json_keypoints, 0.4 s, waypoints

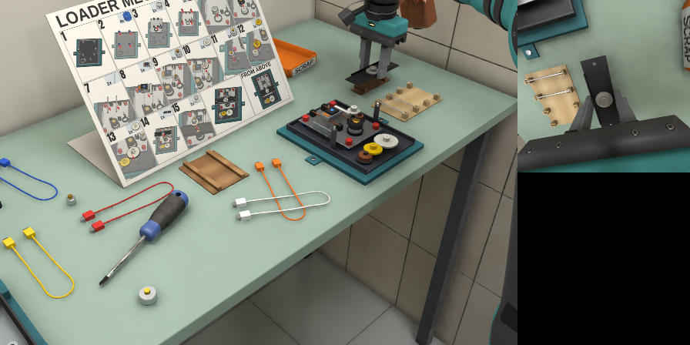R 723 241 892, 0 0 -100, 63 78 0, 37. Base. Camera -414 302 1460, 79 13 -61, 16 -99 0
{"arm": {"points": [723.7, 240.7, 1012.0, 705.3, 218.5, 892.0, 741.2, 262.8, 891.9]}, "base": [0.0, 0.0, 0.000]}

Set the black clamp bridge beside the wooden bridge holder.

{"arm": {"points": [725.4, 239.9, 989.3, 719.6, 232.1, 869.3, 732.4, 247.8, 869.3]}}
